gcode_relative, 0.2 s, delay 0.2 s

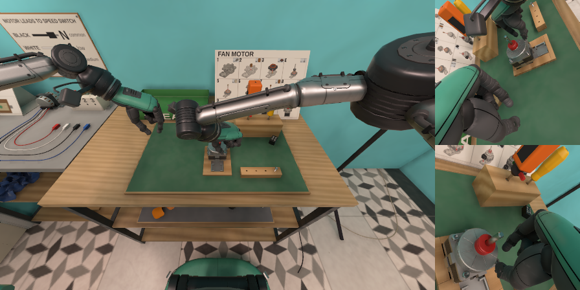R 472 -24 89, 4 -10 -99, 68 -72 10, 9, tips 14 30 124, 15 63 126, 6 44 70, -10 41 62, -22 40 56. L 486 200 154, 0 0 -100, -26 97 0, 7, tips 15 -31 125, 16 -62 126, 7 -44 74, -10 -40 66, -22 -39 60. Base. Head 0 39. Camera 149 0 455, 68 0 -74, 0 -100 0

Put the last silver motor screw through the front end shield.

T1 G91 G1 X-7.1 Y-23.0 Z4.9 A0.3 B-0.1 C6.2 S7.6
T1 M100 (middle) 0.0 -0.1 1.3
T1 M100 (ring) 0.0 -0.1 1.0
T2 G91 G1 X0.0 Y0.0 Z0.0 A0.0 B0.0 C0.0 S6.9
